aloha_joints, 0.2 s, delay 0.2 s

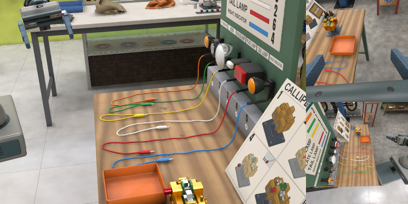R joints -12 -23 -11 135 -64 82 -61, 286 -202 347, -1 -86 -51, -99 7 -10, 110. Torso joints 467. Camera 128 -1277 639, 36 83 -43, 91 -41 -3
[-0.218, -0.395, -0.190, 2.359, -1.124, 1.440, -1.071, 1.00, 0.467]

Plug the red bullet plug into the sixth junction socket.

[-0.236, -0.273, -0.320, 2.343, -1.119, 1.171, -1.231, 0.81, 0.467]
